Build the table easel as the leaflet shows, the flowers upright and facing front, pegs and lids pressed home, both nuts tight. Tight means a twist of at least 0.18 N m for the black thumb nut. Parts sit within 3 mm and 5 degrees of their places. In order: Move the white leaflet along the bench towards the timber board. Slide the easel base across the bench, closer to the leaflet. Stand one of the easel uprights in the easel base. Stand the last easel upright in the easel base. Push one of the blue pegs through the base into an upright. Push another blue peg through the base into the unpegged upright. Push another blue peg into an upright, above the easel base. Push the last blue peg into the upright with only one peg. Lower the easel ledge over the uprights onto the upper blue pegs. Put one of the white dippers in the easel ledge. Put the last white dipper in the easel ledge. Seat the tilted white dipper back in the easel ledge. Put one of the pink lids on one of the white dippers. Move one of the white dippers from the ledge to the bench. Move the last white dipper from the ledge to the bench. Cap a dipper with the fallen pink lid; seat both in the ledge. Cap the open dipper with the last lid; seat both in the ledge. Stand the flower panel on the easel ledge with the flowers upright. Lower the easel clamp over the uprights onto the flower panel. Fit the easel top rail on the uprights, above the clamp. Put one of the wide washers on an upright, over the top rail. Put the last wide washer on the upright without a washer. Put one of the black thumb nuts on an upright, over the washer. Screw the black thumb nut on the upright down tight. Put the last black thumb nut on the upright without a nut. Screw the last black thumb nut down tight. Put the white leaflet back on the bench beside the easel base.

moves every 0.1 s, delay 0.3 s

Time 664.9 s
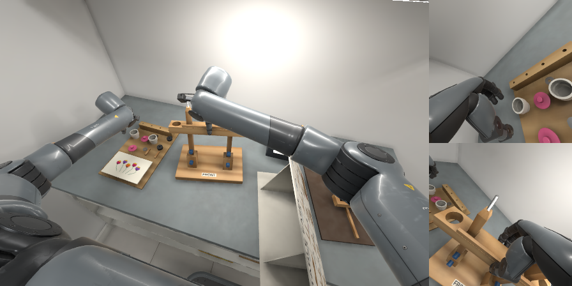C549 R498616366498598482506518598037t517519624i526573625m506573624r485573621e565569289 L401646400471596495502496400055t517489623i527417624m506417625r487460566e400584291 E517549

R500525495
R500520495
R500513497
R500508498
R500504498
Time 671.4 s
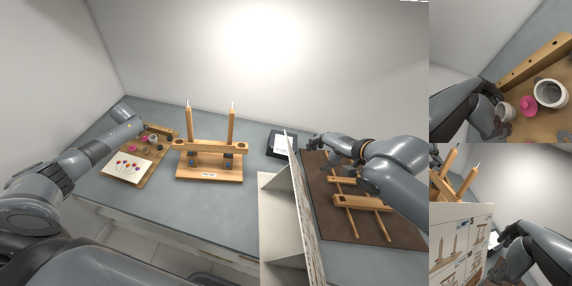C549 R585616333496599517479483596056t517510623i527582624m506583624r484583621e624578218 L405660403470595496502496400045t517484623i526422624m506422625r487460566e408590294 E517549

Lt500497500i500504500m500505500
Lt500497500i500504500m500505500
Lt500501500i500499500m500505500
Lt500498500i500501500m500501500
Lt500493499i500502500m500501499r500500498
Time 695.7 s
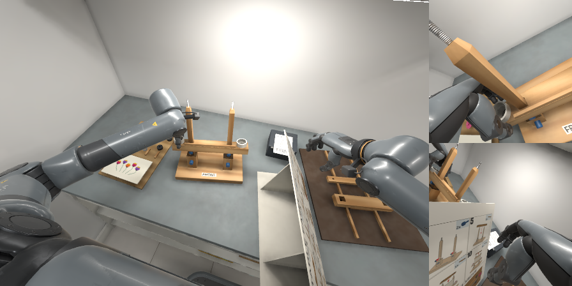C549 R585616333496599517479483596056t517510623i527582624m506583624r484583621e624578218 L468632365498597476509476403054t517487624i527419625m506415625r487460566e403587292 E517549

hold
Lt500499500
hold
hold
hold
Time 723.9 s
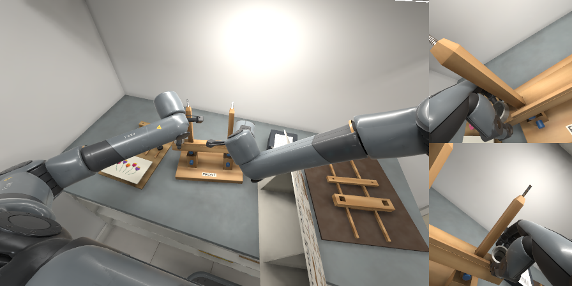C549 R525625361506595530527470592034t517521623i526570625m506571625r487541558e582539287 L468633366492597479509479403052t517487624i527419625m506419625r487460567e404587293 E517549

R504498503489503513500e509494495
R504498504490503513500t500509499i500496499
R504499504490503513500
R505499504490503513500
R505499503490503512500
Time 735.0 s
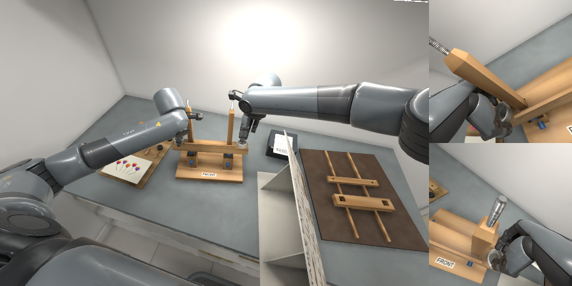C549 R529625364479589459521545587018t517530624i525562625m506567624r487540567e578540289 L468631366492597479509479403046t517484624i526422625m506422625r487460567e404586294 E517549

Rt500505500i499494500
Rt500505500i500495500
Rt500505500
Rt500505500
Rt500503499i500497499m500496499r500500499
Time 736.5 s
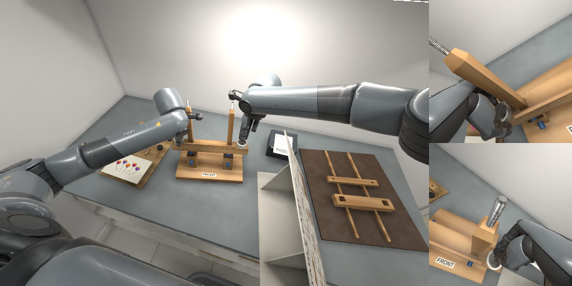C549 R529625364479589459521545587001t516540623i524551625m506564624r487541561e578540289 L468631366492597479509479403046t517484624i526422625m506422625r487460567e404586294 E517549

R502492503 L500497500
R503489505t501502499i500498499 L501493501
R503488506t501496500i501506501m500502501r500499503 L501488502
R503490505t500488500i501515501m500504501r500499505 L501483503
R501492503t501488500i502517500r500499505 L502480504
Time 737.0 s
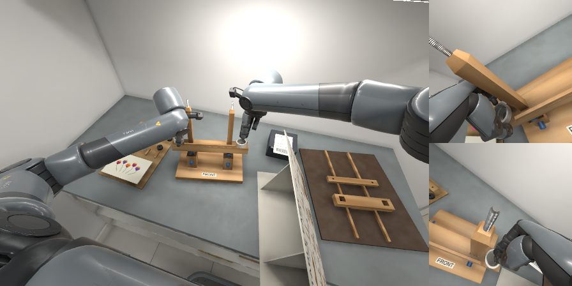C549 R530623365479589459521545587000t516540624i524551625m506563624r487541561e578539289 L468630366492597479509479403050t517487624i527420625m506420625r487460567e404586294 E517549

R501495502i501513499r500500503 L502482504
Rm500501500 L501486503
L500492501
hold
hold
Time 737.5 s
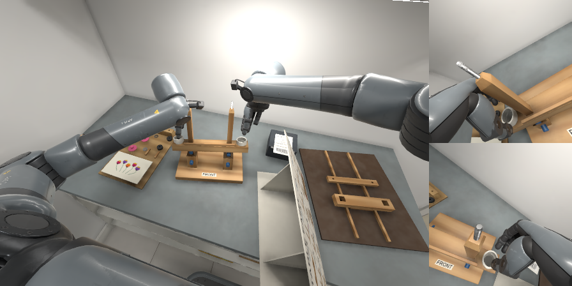C549 R531619368479589459521545587023t517527624i525566625m506567625r487540566e578538289 L469621368492597479509480403050t517487624i527420625m506420625r487460567e405584297 E517549

hold
hold
hold
hold
hold
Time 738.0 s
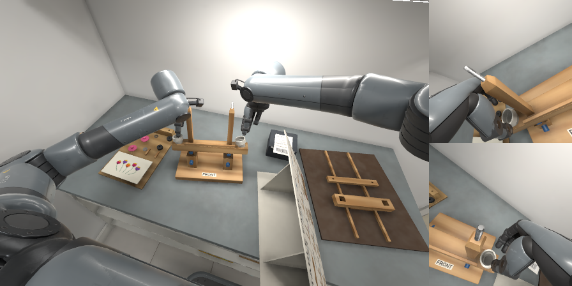C549 R531619367479589459521545587025t517526624i525567625m506567625r487540567e578538289 L469620368492597479509479403050t517487624i527420625m506420625r487460567e405583297 E517549

L500500500
hold
hold
hold
hold
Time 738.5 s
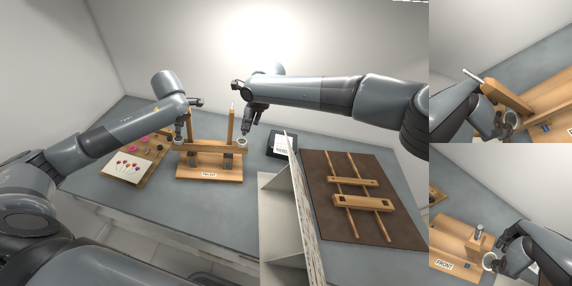C549 R531619367479589459521545587025t517526624i525567625m506567625r487540567e578538289 L469620368492597479509479403050t517487624i527420625m506420625r487460567e405583297 E517549

hold
hold
hold
hold
hold
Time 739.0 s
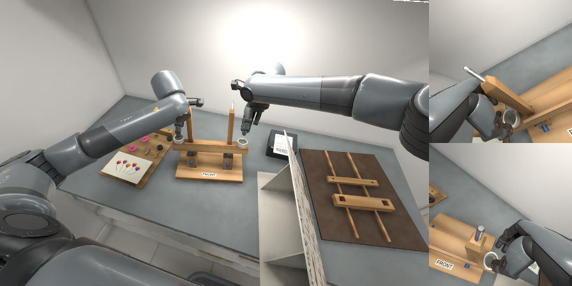C549 R531619367479589459521545587025t517526624i525567625m506567625r487540567e578538289 L469620368492597479509479403050t517487624i527420625m506420625r487460567e405583297 E517549

hold
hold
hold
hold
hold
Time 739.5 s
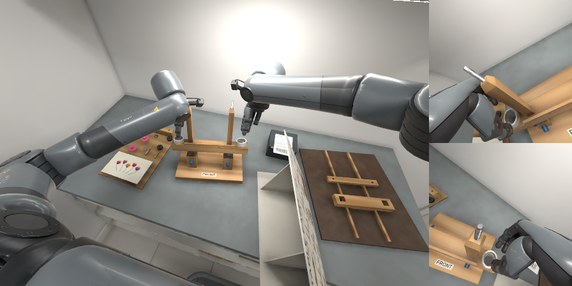C549 R531619367479589459521545587025t517526624i525567625m506567625r487540567e578538289 L469620368492597479509479403050t517487624i527420625m506420625r487460567e405583297 E517549

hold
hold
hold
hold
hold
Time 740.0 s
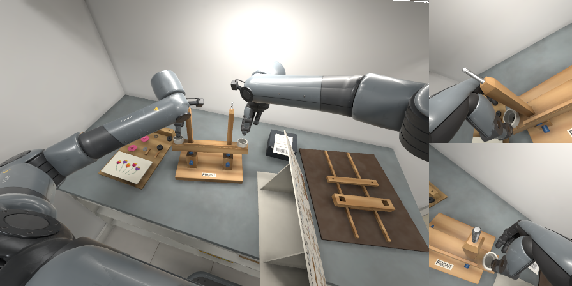C549 R531619367479589459521545587025t517526624i525567625m506567625r487540567e578538289 L469620368492597479509479403050t517487624i527420625m506420625r487460567e405583297 E517549

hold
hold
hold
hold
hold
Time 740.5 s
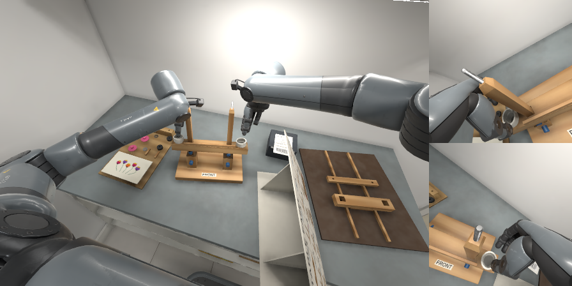C549 R531619367479589459521545587025t517526624i525567625m506567625r487540567e578538289 L469620368492597479509479403050t517487624i527420625m506420625r487460567e405583297 E517549

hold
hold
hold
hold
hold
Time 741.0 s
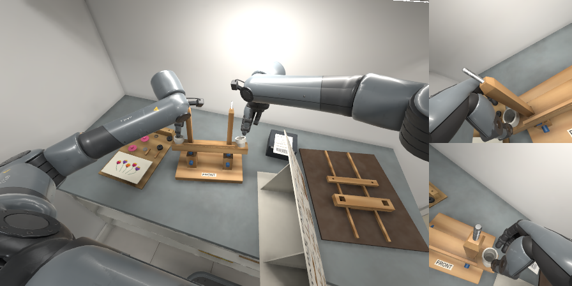C549 R531619367479589459521545587025t517526624i525567625m506567625r487540567e578538289 L469620368492597479509479403050t517487624i527420625m506420625r487460567e405583297 E517549

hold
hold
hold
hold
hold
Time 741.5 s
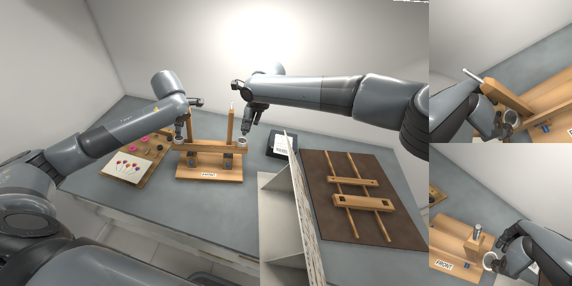C549 R531619367479589459521545587025t517526624i525567625m506567625r487540567e578538289 L469620368492597479509479403050t517487624i527420625m506420625r487460567e405583297 E517549

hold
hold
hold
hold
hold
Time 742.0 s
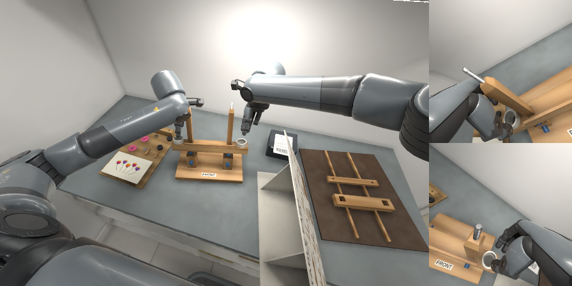C549 R531619367479589459521545587025t517526624i525567625m506567625r487540567e578538289 L469620368492597479509479403050t517487624i527420625m506420625r487460567e405583297 E517549

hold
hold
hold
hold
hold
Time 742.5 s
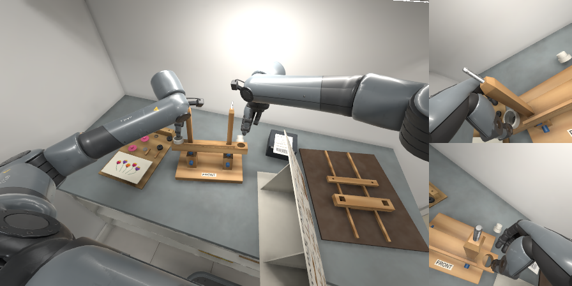C549 R531619367479589459521545587025t517526624i525567625m506567625r487540567e578538289 L469620368492597479509479403050t517487624i527420625m506420625r487460567e405583297 E517549

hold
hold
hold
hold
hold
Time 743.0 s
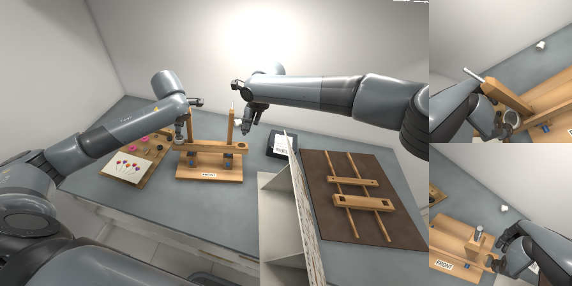C549 R531619367479589459521545587025t517526624i525567625m506567625r487540567e578538289 L469620368492597479509479403050t517487624i527420625m506420625r487460567e405583297 E517549

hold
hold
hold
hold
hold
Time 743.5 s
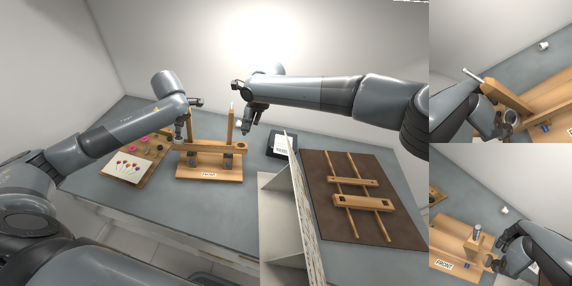C549 R531619367479589459521545587025t517526624i525567625m506567625r487540567e578538289 L469620368492597479509479403050t517487624i527420625m506420625r487460567e405583297 E517549

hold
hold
R499496497 L495496499501502498500
R498490493 L488492498502504497500
R497481488e507481495 L477484496503508494500
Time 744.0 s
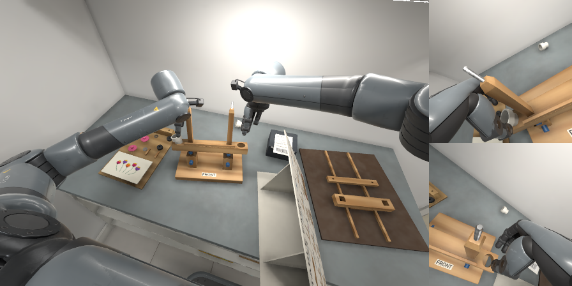C549 R531619367479589459521545587025t517526624i525567625m506567625r487540567e578538289 L469620368492597479509479403050t517487624i527420625m506420625r487460567e405583297 E517549

R495474482499500500500 L468475494504512490500
R493467477 L465466491505514488500
R492464474 L467459489506513487500
R493462472 L475452488505510487500
R493464473 L485448489504506489500
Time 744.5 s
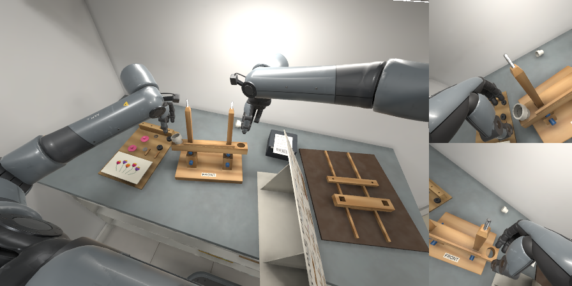C549 R529610361479588458521546586025t517526624i525567625m506567625r487540567e581531286 L458611367502599484493484401051t517487624i527420625m506420625r487460567e395579288 E517549

R493468476e507476486 L496445491502502492500
R493473479 L505445492499499495500
R495481486 L513448495497495499500
R497488492500500500500 L519453498497493503500
R499495496 L523463502496492507500
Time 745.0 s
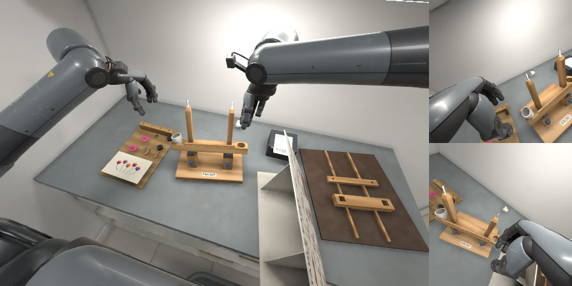C549 R525591347479589459521545587025t517526624i525567625m506567625r487540567e588517279 L450584361520598491478495403051t517487624i527420625m506420625r487460567e386573275 E517549

L524474506495491509500
L521484510495491510500
R500500501 L519493513496492511500
L519500515496492511500
L518504514496493511500
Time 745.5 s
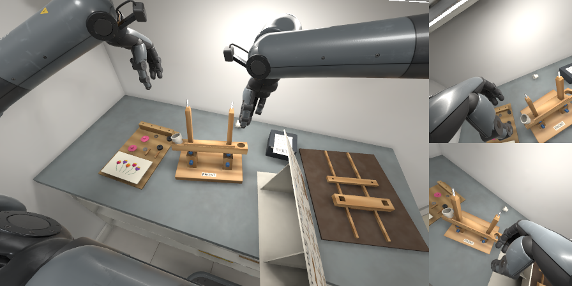C549 R523586344479589459521545587025t517526624i525567625m506567625r487540567e589513276 L460564362510598485493486401051t517487624i527420625m506420625r487460567e389553289 E517549

L515504511497495509500e523499525
L510502507499497506500e515497514
L504501502e507498505
L500500499500500500500e500499500
hold
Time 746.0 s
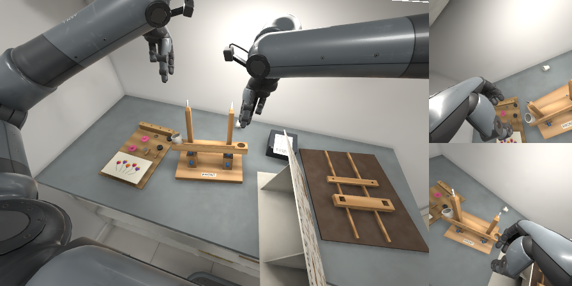C549 R523586344479588458521546587025t517526624i525567625m506567625r487540567e589513275 L469565368494597479509479403051t517487624i527420625m506420625r487460567e403549306 E517549

L500500500
E498500
E487497
L500500500 E465492
E437485
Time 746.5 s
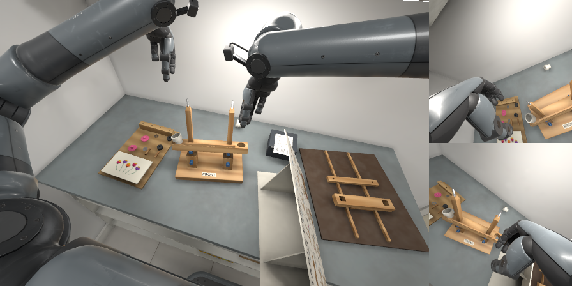C549 R523586344479589459521546587025t517526624i525567625m506567625r487540567e589513276 L469564368493597479509479403051t517487624i527420625m506420625r487460567e405548308 E517549

E408478
E382472
E360467
E344463
E336461
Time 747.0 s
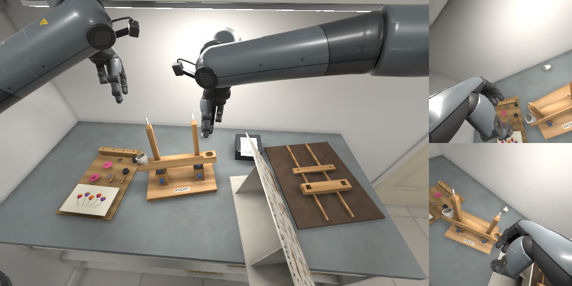C545 R489588344492589454495546589025t517526624i525567625m506567625r487540567e572515298 L430566353499597477537479409051t517487624i527420625m506420625r487460567e386549276 E501545

E335461
E342463
E356466
E376471
E402477
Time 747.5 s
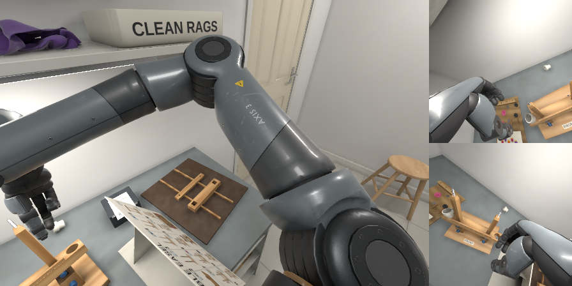C533 R404593292529588464430546554025t517526624i525567625m506567625r487540567e493520324 L359571253517597485593479468051t517487624i527420625m506420625r487460567e388555169 E452533

E432484
E462491
hold
hold
hold
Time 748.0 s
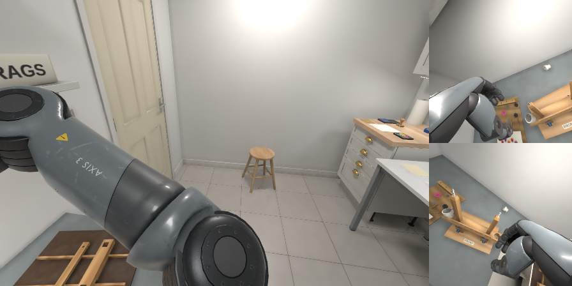C525 R382596226544588486411546507025t517526624i525567625m506567625r487540567e439524302 L366575169522597496595479525051t517487624i527420625m506420625r487460567e437558115 E418525

hold
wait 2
B499500498
B494500491
B487500478
B478501463
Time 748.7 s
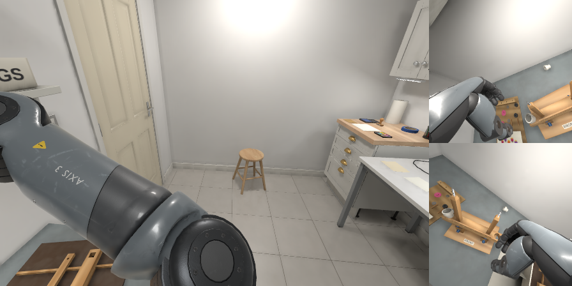C525 R382597222545588487411546503025t517526624i525567625m506567625r487540567e436524300 L368575164522597497594479528051t517487624i527420625m506420625r487460567e441558113 E416525

R504498503 L503497503 B471501450
L504497504 B465502441
B460503434
L501500500 B456503429
R501499499 B455503428
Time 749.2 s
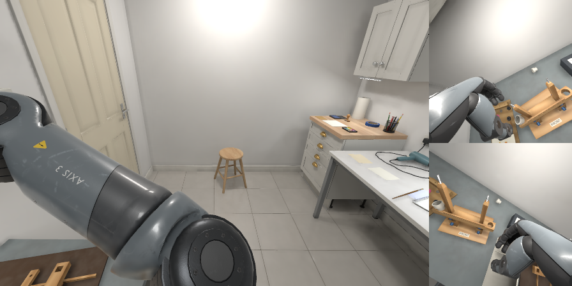C525 R382597222545588487411546503025t517526624i525567625m506567625r487540567e433524298 L368575164523597497594479528051t517487624i527420625m506420625r487460567e442558111 E416525

R501499499 B455503428
B457503429
B460503436
B465502444
B471502455
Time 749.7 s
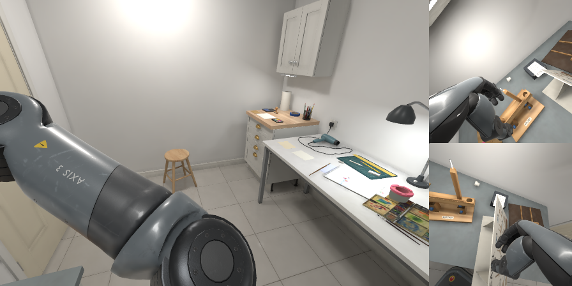C525 R382596222545588487411546503025t517526624i525567625m506567625r487540567e431524298 L368575164523597497594479528051t517487624i527420625m506420625r487460567e441559111 E416525

R499501497 B478501467
L498501497 B487501480
R498501498 B496501492
R497501498 L498502498 B504501491
B513500481
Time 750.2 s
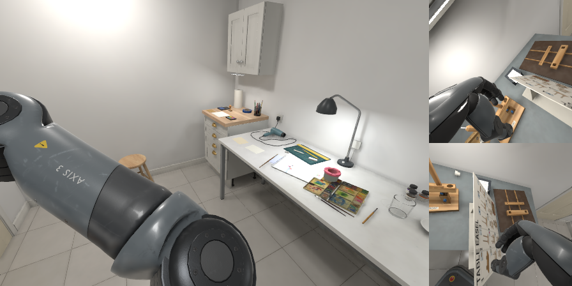C525 R382596222545589487411545503025t517526624i525567625m506567625r487540567e434524299 L368575164522597497594480528051t517487624i527420625m506420625r487460567e440558112 E416525

L497501501 B522500465
R497501504 B531499450
L496501505 B538498439
B543497432
R499501502 B548497427
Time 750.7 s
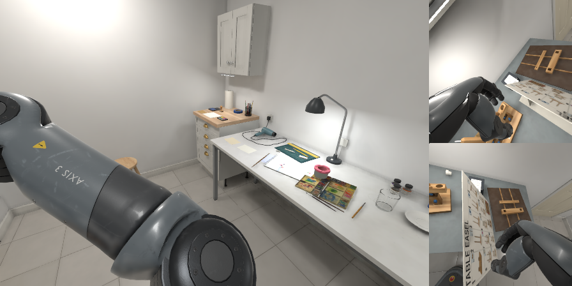C525 R382596222544589488411545503025t517526624i525567625m506567625r487540567e435524299 L368575164522598498594480528051t517487624i527420625m506420625r487460567e443559112 E416525

R500500501 L500500501 B551496424
B551496423
R500500502 B550496424
B549496428
B545496434
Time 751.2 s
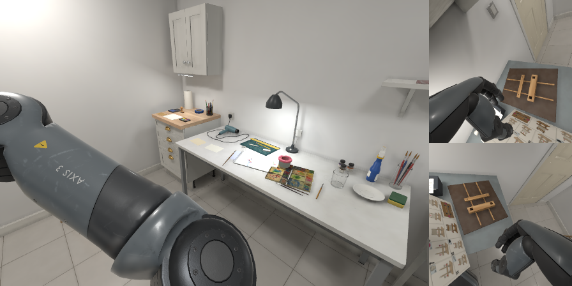C525 R382597222545589488411546503025t517526624i525567625m506567625r487540567e437524298 L368575164523597497594479528051t517487624i527420625m506420625r487460567e447559111 E416525

B540497444
R502499499 B532498456
L504498498 B524498468
B515499479
R504498498 B507499492
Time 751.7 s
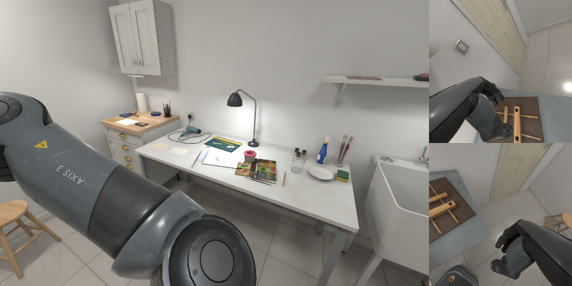C525 R382597222545588487411546503025t517526624i525567625m506567625r487540567e438524298 L368575164523597497594479528051t517487624i527420625m506420625r487460567e445558111 E416525

L504498497
hold
R501499499
hold
hold
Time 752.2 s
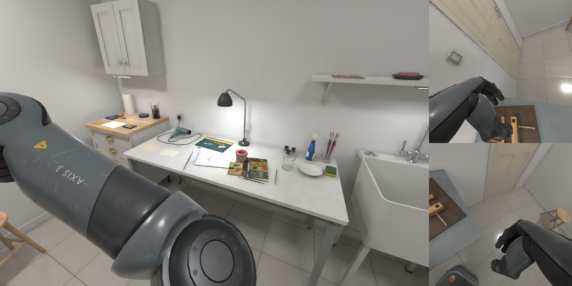C525 R382597222545588487411546503025t517526624i525567625m506567625r487540567e436524300 L369575164522597497594479528051t517487624i527420625m506420625r487460567e441558113 E416525

hold
hold
L501500500
hold
B500500500
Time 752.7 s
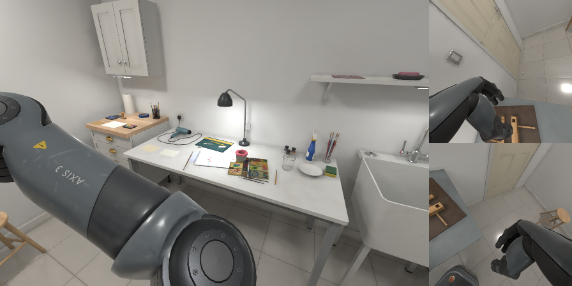C525 R382597222545588487411546503025t517526624i525567625m506567625r487540567e436524300 L369575164523597497594479528051t517487624i527420625m506420625r487460567e441558112 E416525

R500505500e500505500 L500504500e500504500
R500512500e500513500 L500512500e500512500
R500520500e500519500 L500520500e500520500
R500524500e499522500 L500524500e501522499
R500525500e499522500 L500524500e501522499
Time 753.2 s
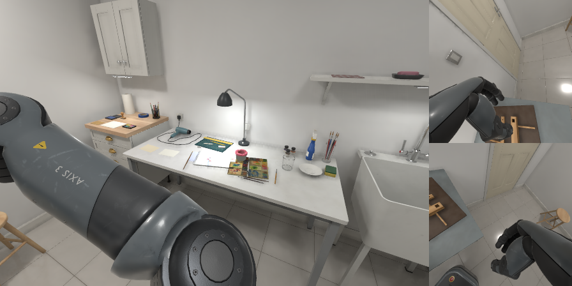C525 R382597222545589487411546503025t517526624i525567625m506567625r487540567e436523300 L369575164522597497594479528051t517487624i527420625m506420625r487460567e441558112 E416525

R500521500e500520500 L500521500e500520500
R501514500e501518500 L500514500e499518501
Le499511500
hold
hold
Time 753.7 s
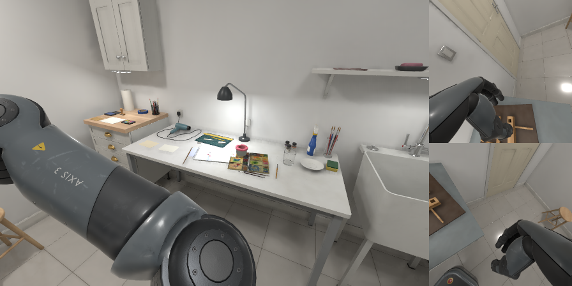C525 R382598222545588487411546503025t517526624i525567625m506567625r487540567e436523300 L369576164523597497594479528051t517487624i527420625m506420625r487460567e441558112 E416525

hold
hold
E501500
E510501
E527502
R500500500 E549503
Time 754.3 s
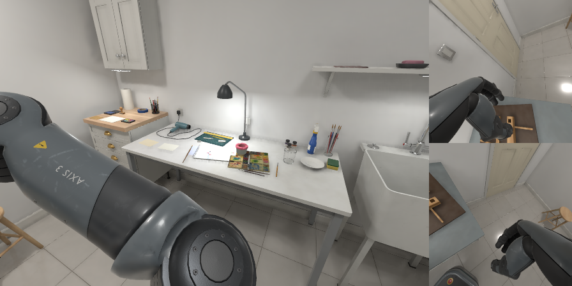C525 R382596222545588487411546503025t517526624i525567625m506567625r487540567e436524300 L368575164522597497594479528051t517487624i527420625m506420625r487460567e441559113 E416525

E573505
E595506
E616508
E635509
L501500500 E651510
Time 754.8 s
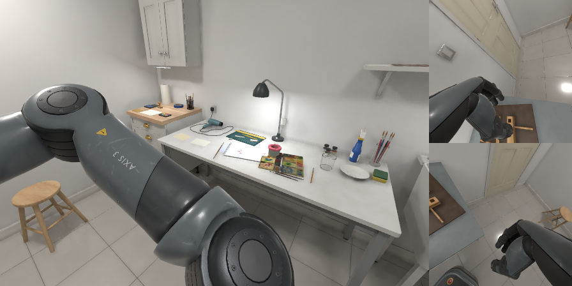C526 R385596249541588478414546523025t517526624i525567625m506567625r487540567e455523313 L358574195521597492598479506051t517487624i527420625m506420625r487460567e417558129 E429526

E664511
E673512
E679512
E682512
E681512
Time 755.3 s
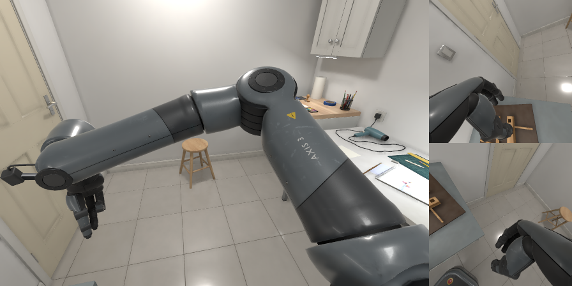C529 R437595323513588455456546577025t517526624i525567625m506567625r487540567e532522319 L380573304509597479574479436051t517487624i527420625m506420625r487460567e375557216 E474529

E676512
E667511
E656510
E641509
E623508
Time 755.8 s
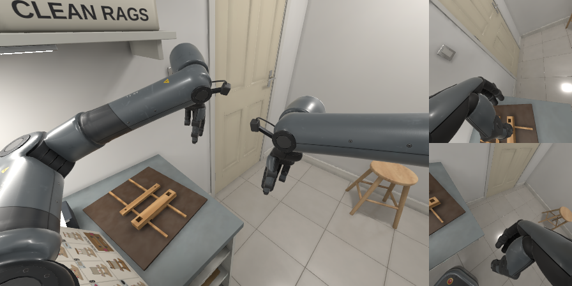C533 R549593333470588464540546580025t517526624i525567625m506567625r487540567e598520252 L502571369488597481487479403051t517487624i527420625m506420625r487460567e425555324 E530533

E603507
E581506
E557504
E533502
hold
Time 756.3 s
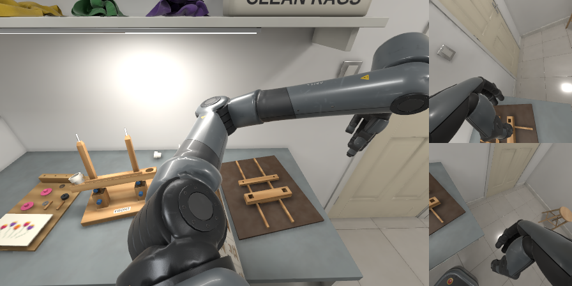C535 R609592276454588493582546534025t517526624i525567625m506567625r487540567e593519182 L597570334478597493427479435051t517487624i527420625m506420625r487460567e510554350 E571535

hold
hold
hold
hold
hold
L496502505498500500500t500499500e489493504
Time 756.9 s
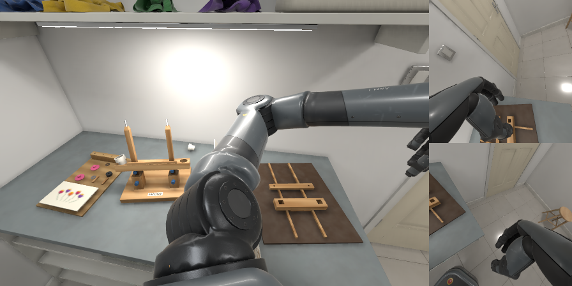C536 R615591258453588500586546521025t517526624i525567625m506567625r487540567e585519168 L613570318478597497418479447051t517487624i527420625m506420625r487460567e529554347 E580536

L492506513495499499500e476488508
L484512525490498499500e460487511
L477517536486498499500
L473521545485498499500
L471523550486498500500
L471523551490497502500
